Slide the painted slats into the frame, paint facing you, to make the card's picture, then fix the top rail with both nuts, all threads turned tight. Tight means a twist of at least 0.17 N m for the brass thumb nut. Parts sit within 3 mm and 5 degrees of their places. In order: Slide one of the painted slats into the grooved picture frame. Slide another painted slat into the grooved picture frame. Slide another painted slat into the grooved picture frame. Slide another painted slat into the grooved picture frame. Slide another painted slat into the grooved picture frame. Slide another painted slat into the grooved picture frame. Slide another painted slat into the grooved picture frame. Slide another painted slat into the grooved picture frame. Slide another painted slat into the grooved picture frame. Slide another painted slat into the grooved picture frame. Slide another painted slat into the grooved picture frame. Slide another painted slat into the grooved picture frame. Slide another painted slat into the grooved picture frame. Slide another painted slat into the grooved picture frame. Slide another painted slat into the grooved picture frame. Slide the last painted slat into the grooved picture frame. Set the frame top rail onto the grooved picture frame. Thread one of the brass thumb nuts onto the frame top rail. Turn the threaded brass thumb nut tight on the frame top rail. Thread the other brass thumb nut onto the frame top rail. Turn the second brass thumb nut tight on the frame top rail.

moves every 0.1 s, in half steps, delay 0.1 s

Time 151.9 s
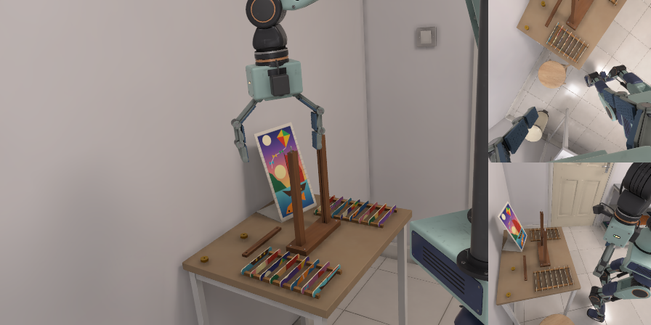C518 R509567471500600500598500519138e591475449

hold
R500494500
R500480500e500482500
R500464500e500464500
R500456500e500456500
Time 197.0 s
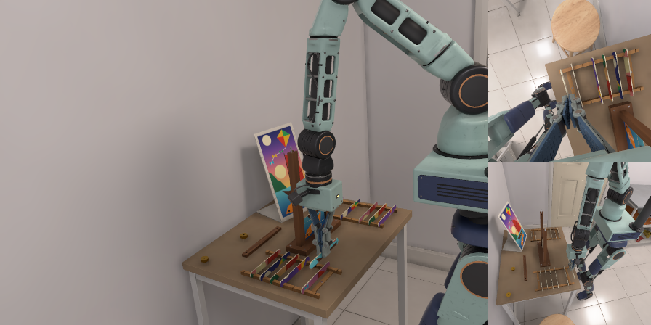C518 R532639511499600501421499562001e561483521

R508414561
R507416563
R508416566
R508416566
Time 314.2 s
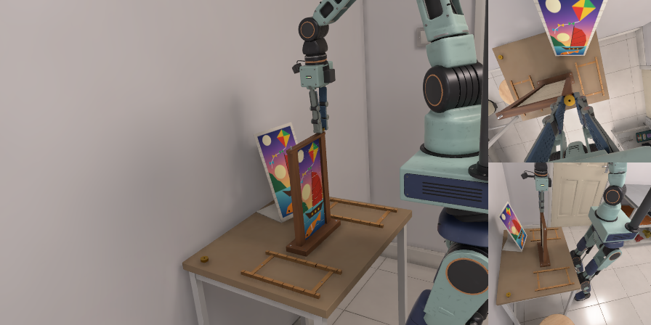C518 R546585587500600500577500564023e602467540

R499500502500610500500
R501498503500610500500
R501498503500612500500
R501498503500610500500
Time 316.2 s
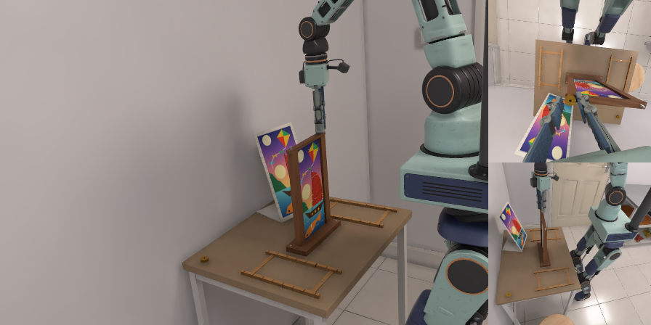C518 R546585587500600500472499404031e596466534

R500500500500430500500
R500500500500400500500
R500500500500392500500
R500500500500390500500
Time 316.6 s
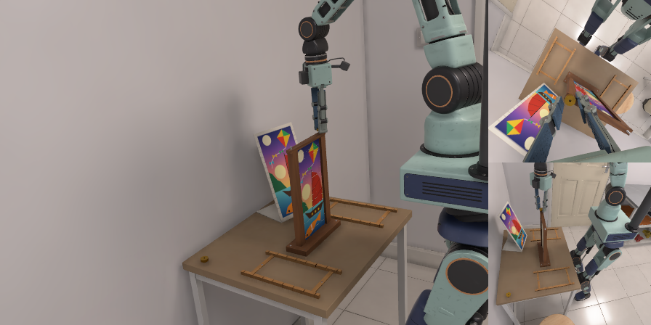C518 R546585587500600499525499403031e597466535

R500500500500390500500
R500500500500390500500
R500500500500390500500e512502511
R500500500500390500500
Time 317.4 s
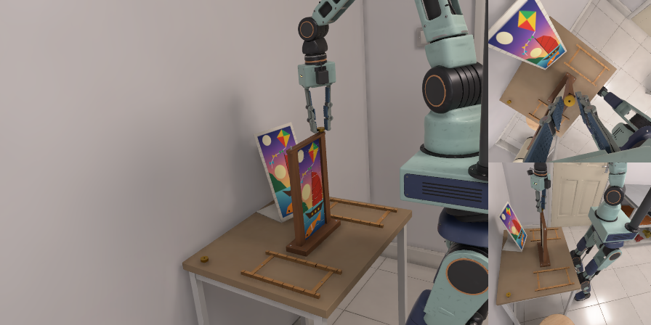C518 R546585587500600499591500542031e601467539

R500500500500392500500e514502512
R500502500500392500500
R500502500500392500500
R501500498500390500500
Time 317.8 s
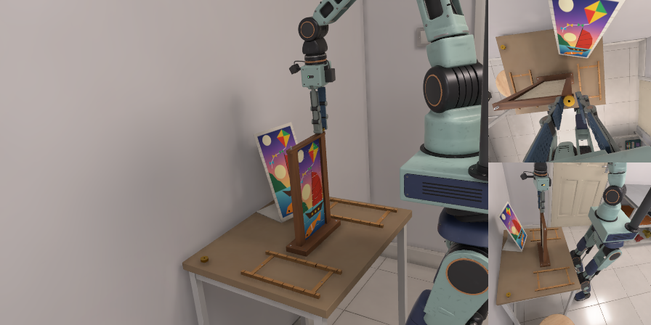C518 R546585587500600500541500591031e603467541

R501500498500390500500
R500500500500390500500e519506519
R500500500500390500500
R501500503500392500500
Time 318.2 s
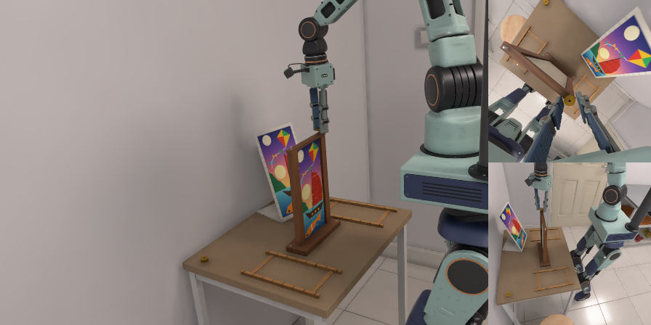C518 R546585587500600500451500587031e607468544

R500500500500392500500
R500500500500390500500
R500500500500392500500e527512530
R500500500500390500500
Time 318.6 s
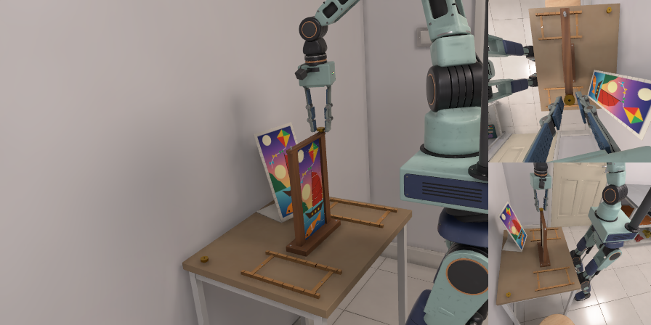C518 R546585587500600500403500524031e612470549

R500500500500390500500
R500502500500390500500
R500502500500390500500
R500500500500416500500
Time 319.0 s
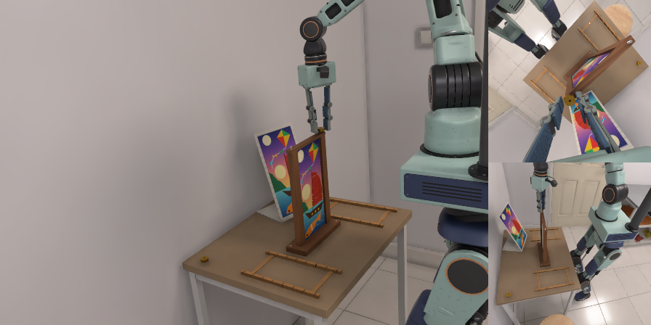C518 R546585587500600500411500454031e616473555

R500500500500458500500
hold
hold
R500500500500502500469
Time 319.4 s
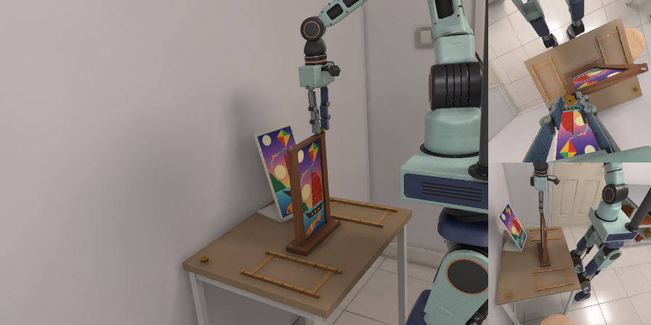C518 R546585587500600500428500430031e619476559

hold
hold
hold
R502500501500524500500
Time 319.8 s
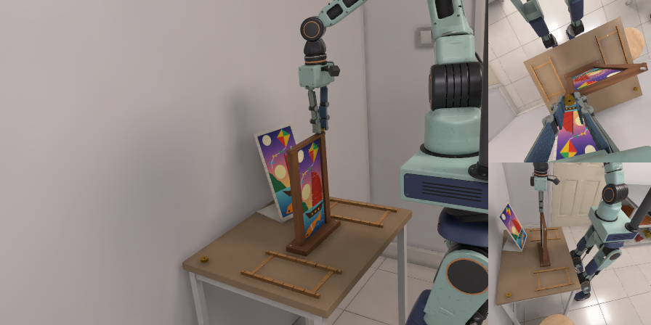C518 R546585587500600500428500431023e619476559

R502500501500568500500
R502500501500598500500
R502500501500610500500
R502500501500612500500
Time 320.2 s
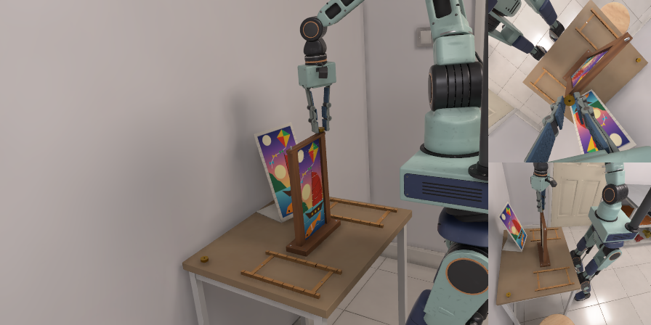C518 R546585587500600500403500476023e616473554

R502500501500610500500
R500500500500608500500
R500500500500612500500e479492480
R500500500498610499500
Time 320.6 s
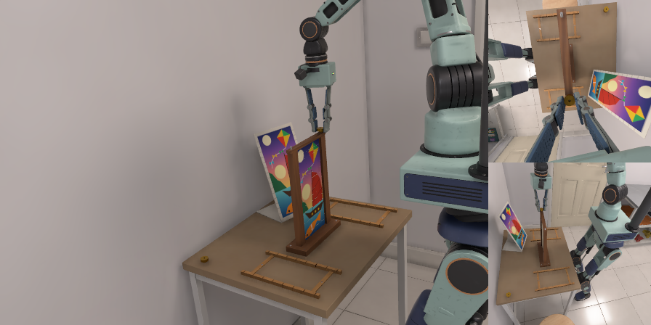C518 R546585587500600500417500556023e610469547

R500500500498610499500
R500500500501612498500
R499498502501610498500
R499498502500608500500
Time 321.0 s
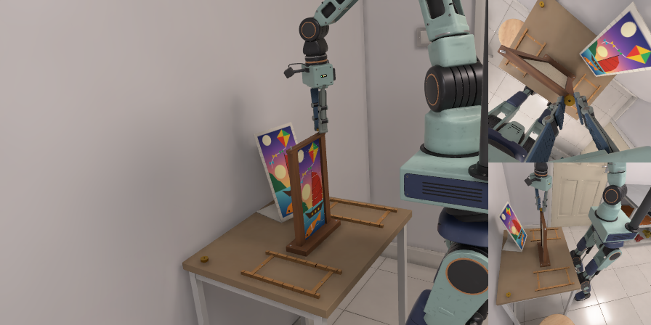C518 R546585587500600500494500600023e605467542

R499498502500610500500
R499498502500610500500
R499498502500610500500
R499498502500610500500
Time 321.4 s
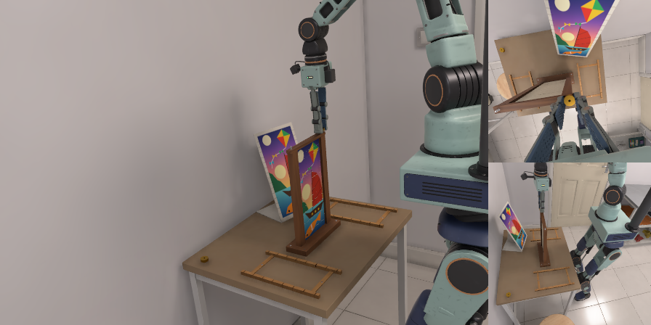C518 R546585587500600500562500578023e602467540

R499498502500610500500
R501498503500610500500e497498494
R501498503500610500500
R501498503500608500500
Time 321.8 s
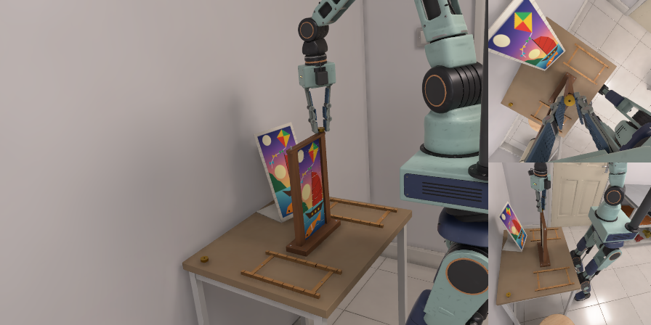C518 R546585587500600499600500498023e600467538

R501498503500610500500
R501498503500610500500
R501498503500610500500
R501498503501610498500
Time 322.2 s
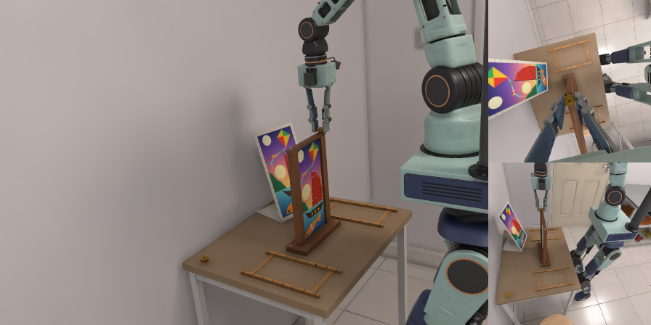C518 R546585587500600499574499433023e598466536

R501498503501610498500
R501498503500610500500
R502498501500610500500
R502498501500586500500
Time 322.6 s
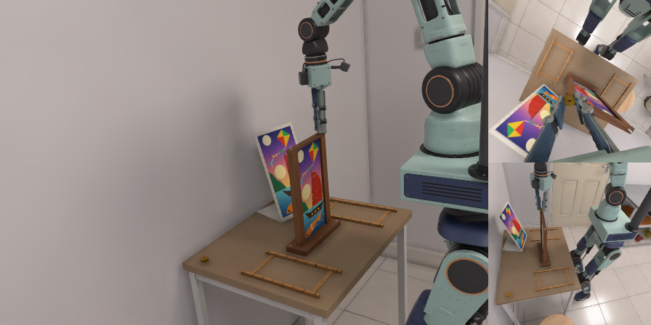C518 R546586587500600499500499400023e596466535

R502498501500542500500
hold
hold
R502498501500498500510
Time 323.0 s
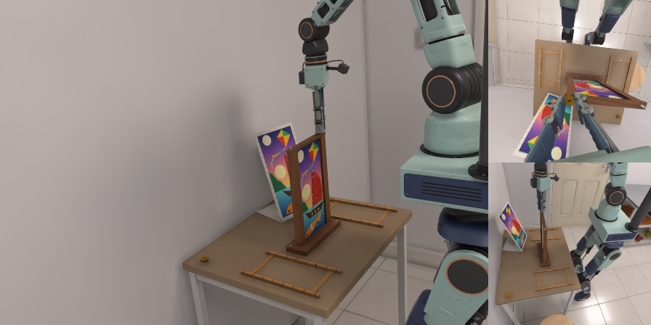C518 R546586587500600499472499404023e595466534

R502498501500498500508
R500498500
hold
R498502499500492500500e505502507
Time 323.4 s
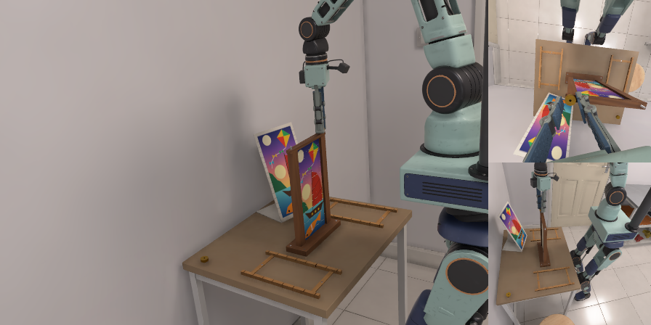C518 R546585587500600500472499404031e596466534

R500500500500454500500
R502500501501414498500
R501500498500394500500
R500500500500390500500
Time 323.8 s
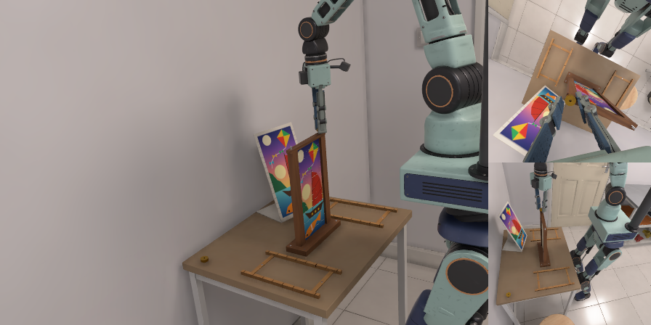C518 R546585587500600500525500403031e597466535

R500500500500390500500
R500500500500390500500
R500500500500390500500
R500500500500390500500
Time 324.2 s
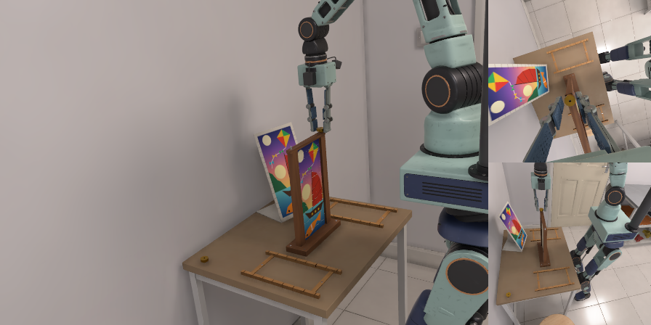C518 R546585587500600500583500444031e598466536

R500502500500390500500e513502514
R500500500500392500500
R500500500500390500500
R500500500500388500500
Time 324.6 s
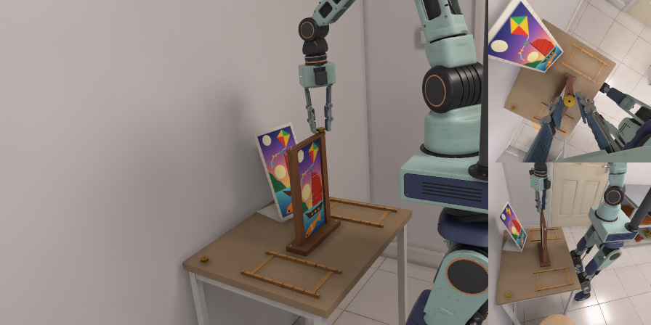C518 R546585587500600500597500523031e600467538

R500500500500390500500
R500500500500390500500
R500500500500392500500
R500500500500390500500e517504516
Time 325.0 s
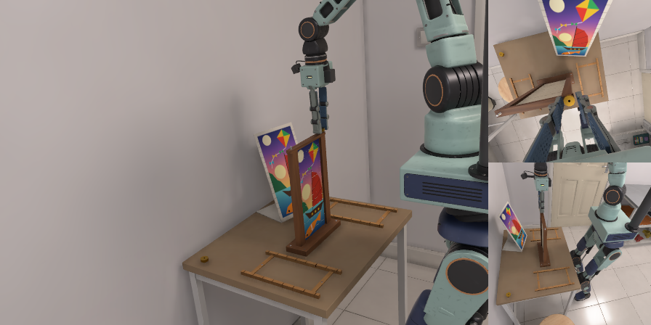C518 R546585587500600500550500587031e602467540

R500500500500390500500
R500500500500390500500
R500500500500392500500
R500500500500390500500
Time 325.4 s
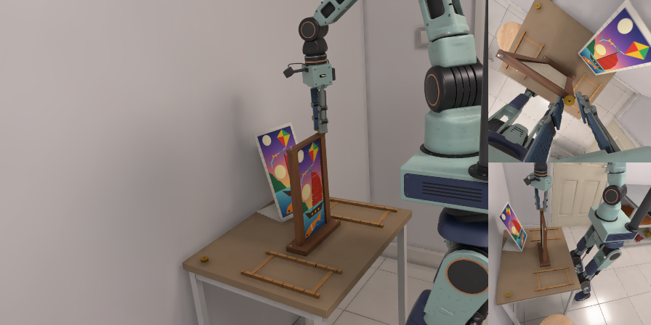C518 R546585587500600499471501596031e605468543

R500500500500390500500e522508523
R500500500500390500500
R502502501500390500500
R500502500500390500500
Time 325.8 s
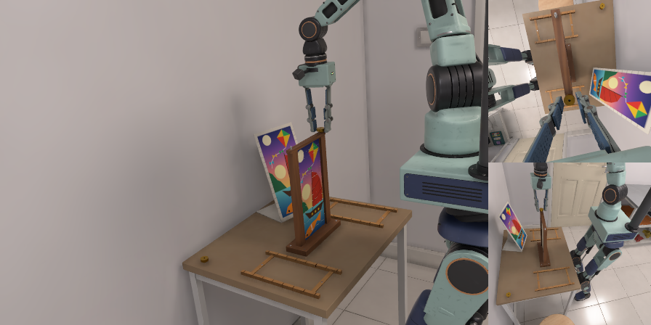C518 R546585587500600499406500534031e611470549

R500500500500390500500
R500500500500392500500e531518535
R500500500500390500500
R500500500499398502500
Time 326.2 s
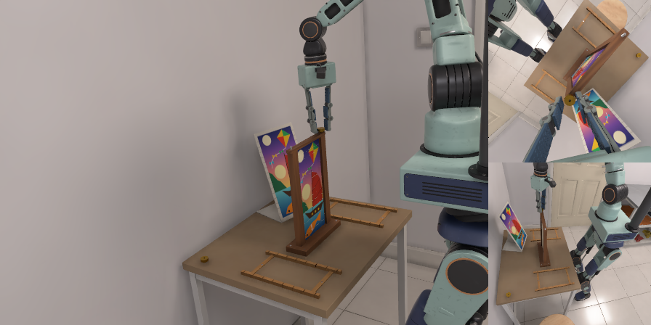C518 R546585587500600500411500454031e617474556

R500500500500436500500
R500500500500478500500
hold
R500500500500502500469
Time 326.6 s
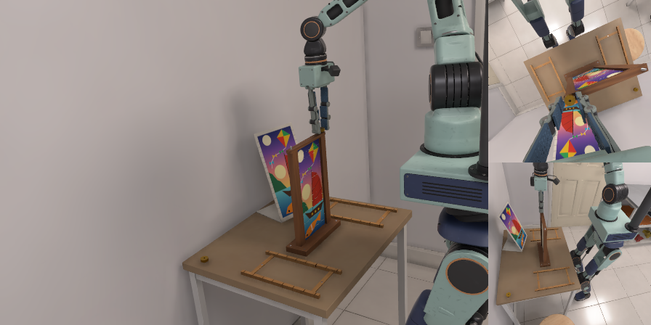C518 R546585587500600500428500430031e619476559

hold
hold
hold
R502500501500508500500
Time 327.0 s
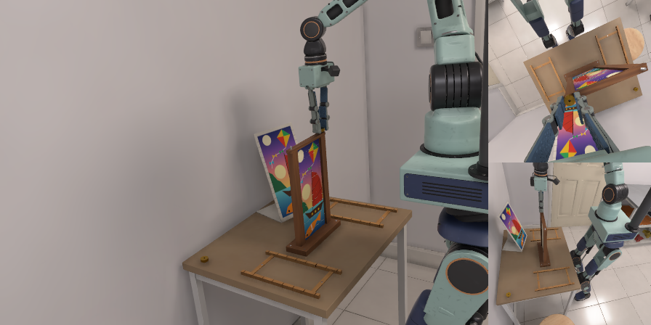C518 R546585587500600500428500431024e619476559

R502500501500546500500
R502500501500586500500
R502500501500604500500
R502500501500610500500
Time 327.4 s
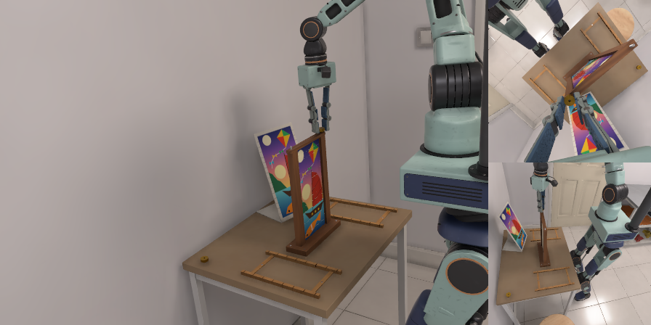C518 R546585587500600499406500467023e616473555

R502500501500612500500
R500500500500612500500
R500500500501610498500
R500500500501610498500
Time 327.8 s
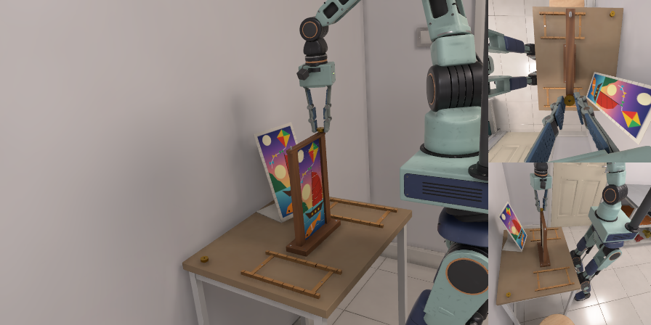C518 R546585587500600500412500547023e610469548

R500500500500608500500
R501500503500608500500e488496489
R499500502498608499500
R499500502500610500500
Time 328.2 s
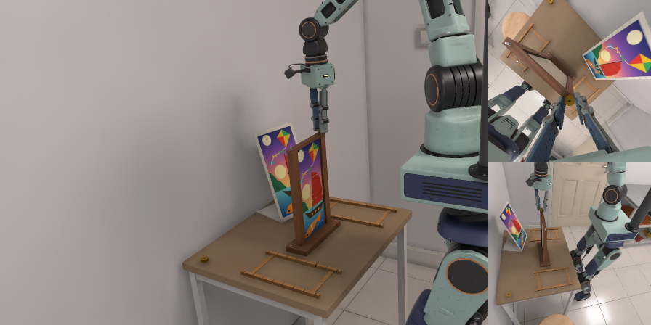C518 R546585587500600500474500597023e606468543

R499500502500612500500
R499500502500610500500
R499500502500608500500
R499500502500610500500
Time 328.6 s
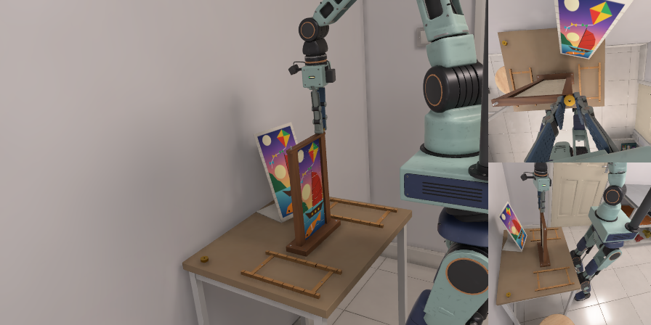C518 R546585587500600499554500584023e603467540

R499500502500610500500
R501500503500608500500
R501500503500608500500
R501500503500610500500
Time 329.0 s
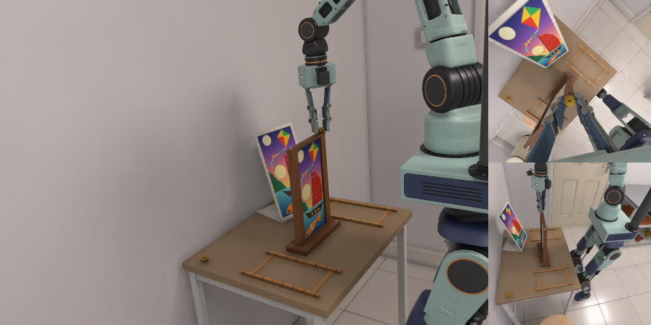C518 R546586587500600499598500518023e600466538

R501500503500610500500e497500496
R501500503500610500500
R501500503500610500500
R501500503500610500500
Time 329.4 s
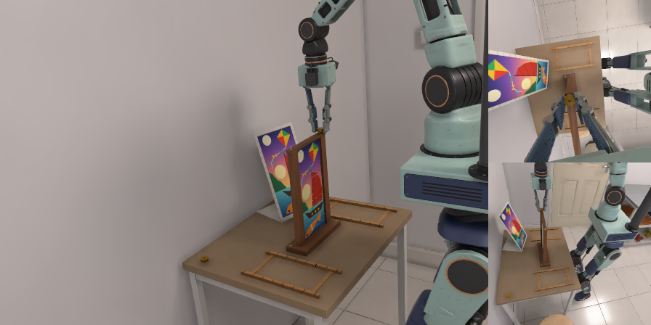C518 R546586587500600499580500440023e599466537

R501500503500608500500
R501500503500608500500
R501500503500610500500
R501500503500604500500
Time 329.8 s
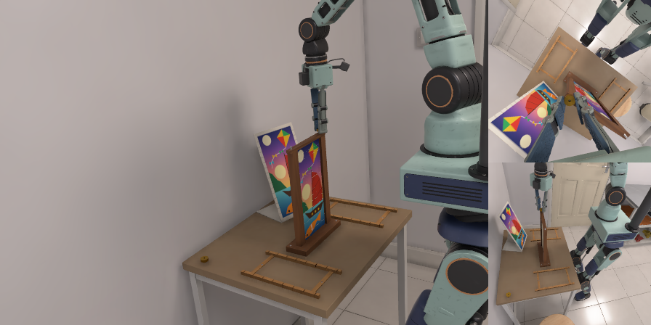C518 R546586587500600500501500400023e596466534

R502500501498566499500
hold
hold
R502498501500500500500
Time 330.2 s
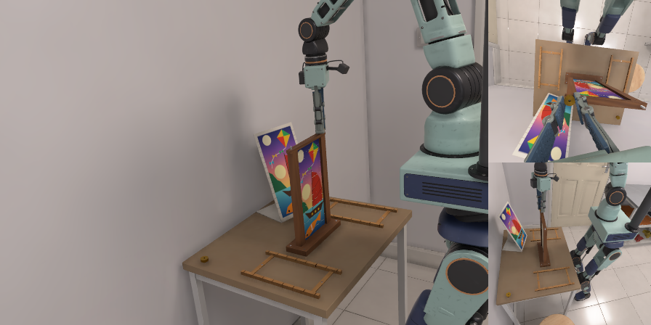C518 R546586587500600500472500404023e596466534

hold
R502498501500500500510
R502498501500500500508
hold
R498500499
R498502499500492500500
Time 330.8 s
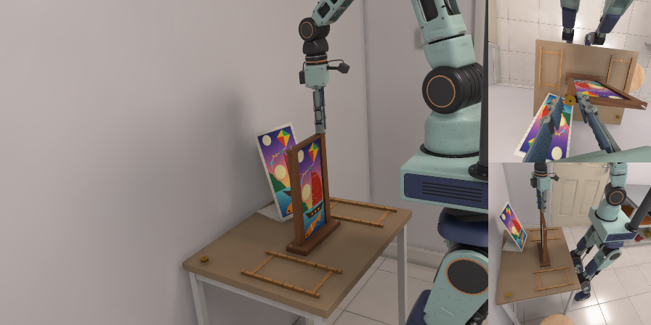C518 R547585587500600500472500404033e596466534

R500502500500454500500
R500500500500414500500
R500500500500394500500
R500500500500392500500e512500511
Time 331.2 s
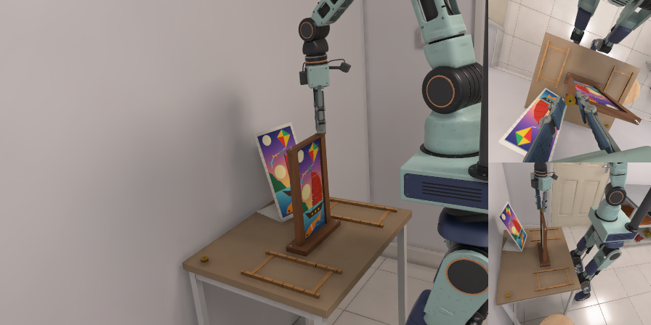C518 R546585587500600499514500401031e596466535

R500500500500390500500
R500500500500392500500
R498500499500392500500
R500500500500394500500
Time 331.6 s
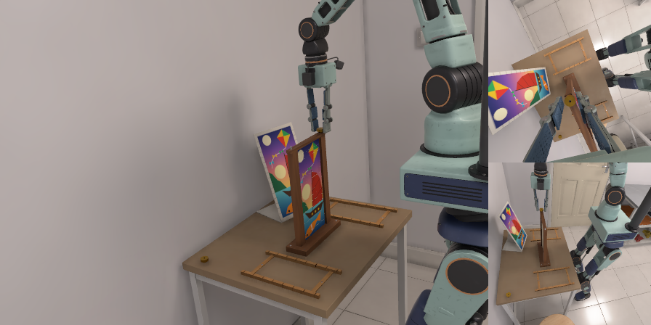C518 R546585587500600499582500443031e598466537

R502500501500392500500
R500500500500390500500
R500500500500392500500
R500500500500392500500e514502512
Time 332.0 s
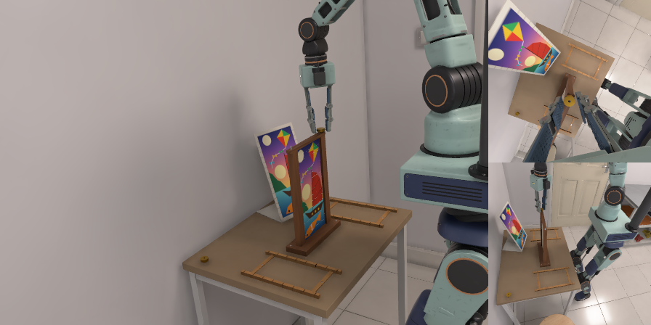C518 R546585587500600499599500511031e599466538

R500500500500392500500
R500500500500392500500
R500500500500392500500
R500500500500392500500
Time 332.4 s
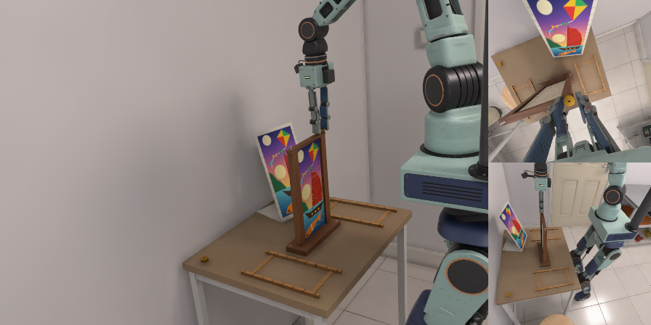C518 R546585587500600500561500579031e602467540

R500500500500392500500e517504516
R500500500500398500500
R502500501500436500500
R500500500500478500500
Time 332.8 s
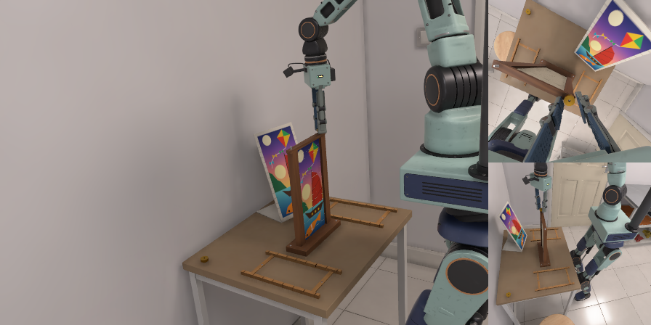C518 R546585587500600500486500599031e605468543

hold
R500500500500500500469
hold
hold
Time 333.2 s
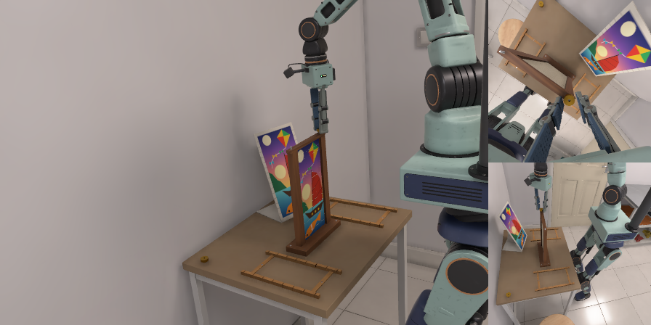C518 R546585587500600500476500597031e605468543

hold
R499500502500508500500
R499500502500546500500
R499500502500586500500
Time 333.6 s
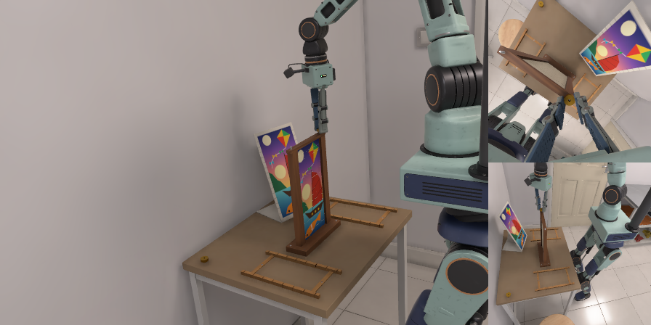C518 R546585587500600499478501598023e605468543

R499500502500606500500
R499500502500610500500
R499500502500610500500
R499500502500610500500
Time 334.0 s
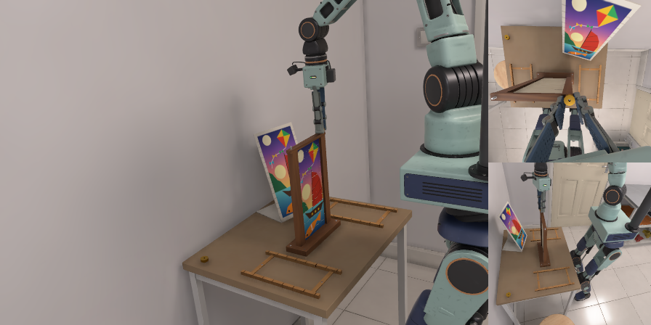C518 R546585587500600499547501588023e602467540

R499500502500610500500
R499500502500610500500
R501500503500610500500
R501500503500608500500e496500495
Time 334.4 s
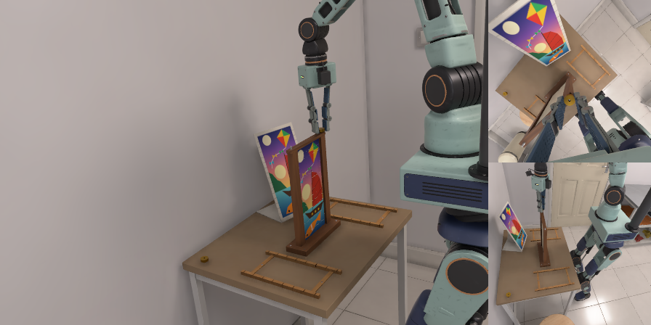C518 R546586587500600499599500516023e599466537

R501500503500608500500
R501500503500608500500
R501500503500610500500
R501500503501612498500
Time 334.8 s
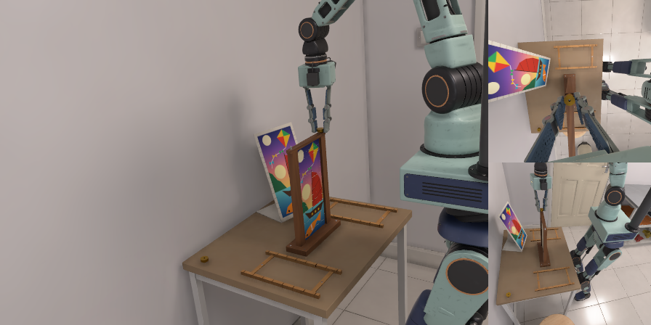C518 R546586587500600499580500440024e598466536

R501500503501610498500
R498500499500610500500
R497500501500608500500
R499500502500602500500
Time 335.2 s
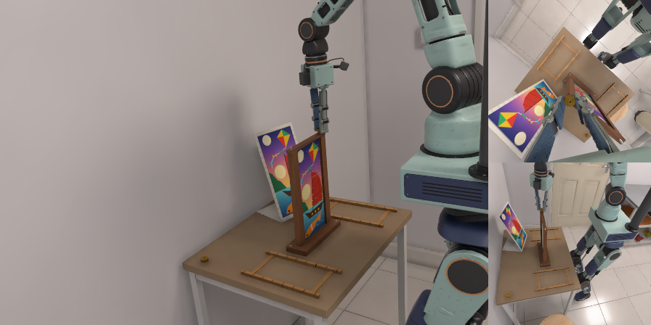C518 R547586587500600499521499402024e596466535

R499500502500566500500
hold
hold
R500500500502502501500
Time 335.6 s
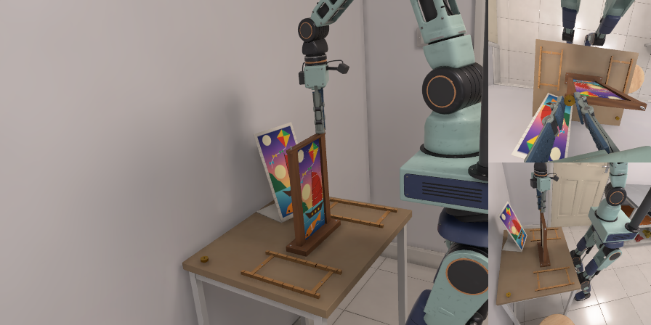C518 R546586587500600499473499404023e595466534

hold
hold
R501500503500524500500
R501500503500544500500
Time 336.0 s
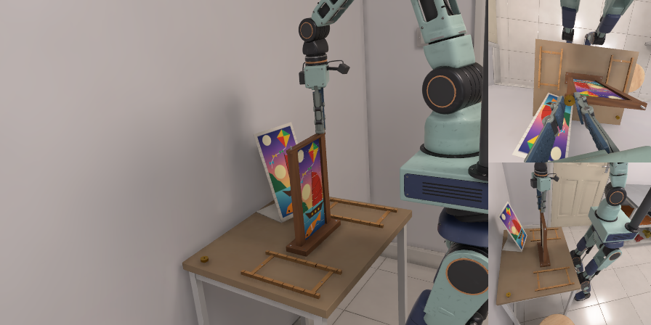C518 R546586587500600500472499404023e595466534

R499498502500534500500
hold
hold
R502498501500502500515
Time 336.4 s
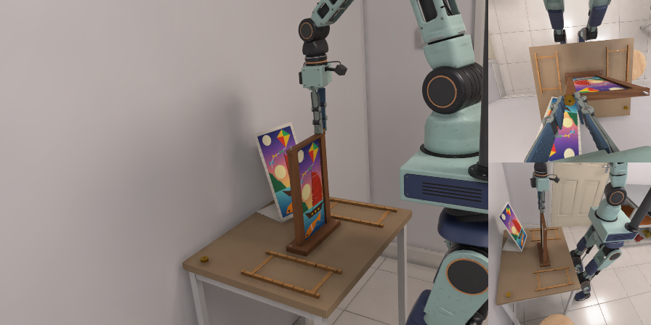C518 R546586587500600499453499412024e595466533

hold
R500498500
hold
R498496499500498500500
